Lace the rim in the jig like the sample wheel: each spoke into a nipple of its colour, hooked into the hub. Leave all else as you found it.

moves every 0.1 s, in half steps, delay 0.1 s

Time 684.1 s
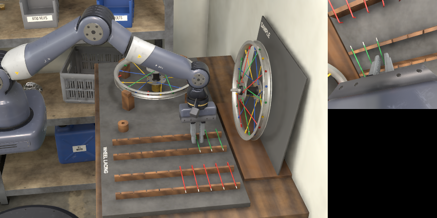C534 R529748574503599486401501486014e452650586

hold
R499498499501500499486
hold
hold
hold
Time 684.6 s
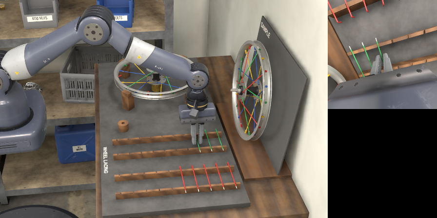C534 R529749574503599487401501487005e452650586

R500494500
R499476501
R496456504500498500500
R491446522499488501500
R483444544499476504500
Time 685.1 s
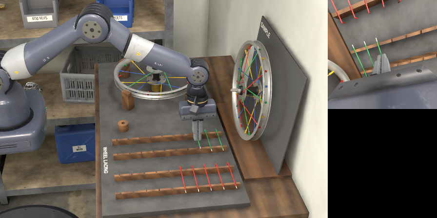C534 R528743575503599487401501485001e450645587

R473448573497460509500
R467452595498444511500
R463458605496430513500
R462460609498422514500
R462462609499418516500
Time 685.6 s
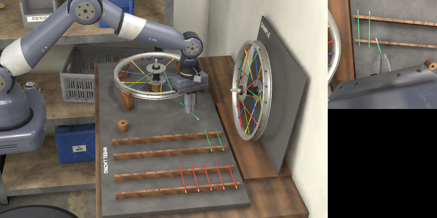C534 R522731595501599485417493445001e444637597

R463464608498414517500
R463464608498412517500
R463464608499410518500
R461464606501410520500
R461468606501408520500
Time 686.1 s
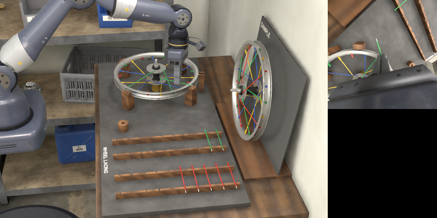C534 R512721625499598482485482403001e437632612

R462472609501408520500
R462478609501412520500
R460484613502414521500
R462494609504420520500
R464512603503428517500
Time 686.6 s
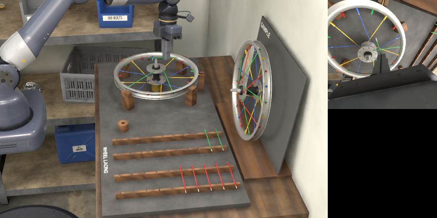C534 R502714656496598480566488426001e433635626

R467528595503440514500
R474546572502458510500
R483556547500474506500
R491554524502486504500
R496540507
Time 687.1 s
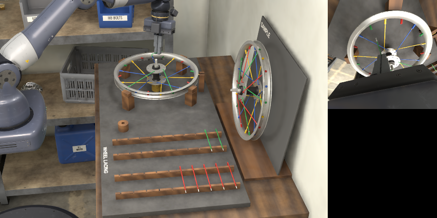C534 R495724679494597478594498466001e433646640

R499520499
hold
hold
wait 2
R498498496
hold
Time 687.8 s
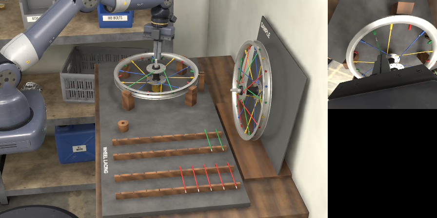C534 R494729680494598479595499468001e434648641

R498498496
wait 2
R500500497
R499504499
R500506500503500500500
R500504503
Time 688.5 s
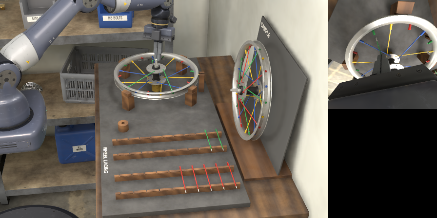C534 R495730680494598479595499468001e435649641

R500502503
R499500504
R500500503
R500500503
R500500503501500499500
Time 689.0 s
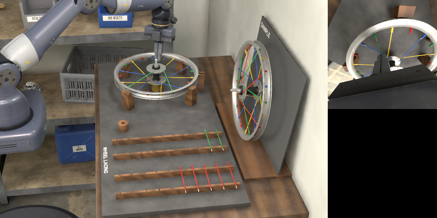C534 R495731681494598480595500468001e435650642

R500500503
R500500500503500500500
R499500499503500500500
hold
R499500499501500499500
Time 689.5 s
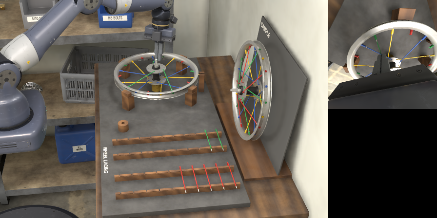C534 R495732682494598482595500468001e435650642

R499500499504500498500
hold
R498500496503500500500
R500500497504500498500
R500500497506500497500
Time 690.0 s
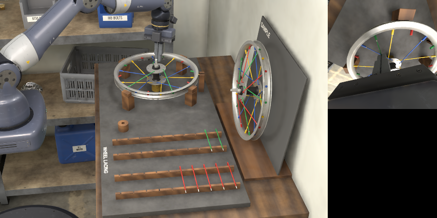C534 R495732682495599485595500468001e435648641

R497500497506500497500
R499500499504500498500
hold
hold
R498498496
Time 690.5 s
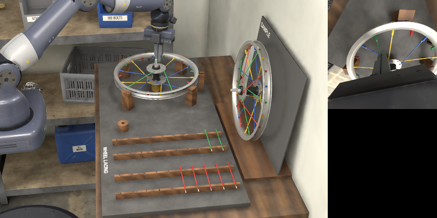C534 R495733683496599488595500468001e434647640

hold
R498498496500500500513
hold
R499498499
hold
R498486496
